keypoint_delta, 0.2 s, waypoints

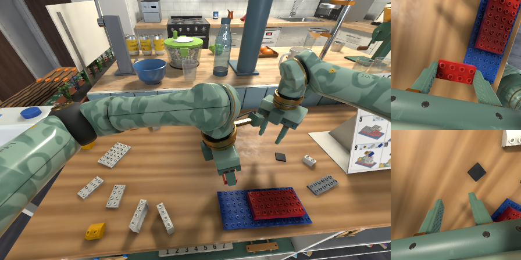R 243 350 360, -1 100 0, 70 0 -72, 45. L 85 349 233, 27 96 4, 11 1 -99, 62. Base. Head 10 42. Camera 437, 0 67 74, 100 0 0

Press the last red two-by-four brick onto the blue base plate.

R500500500501499501502499501 L539520439499500508505500488 B500500500 E501499
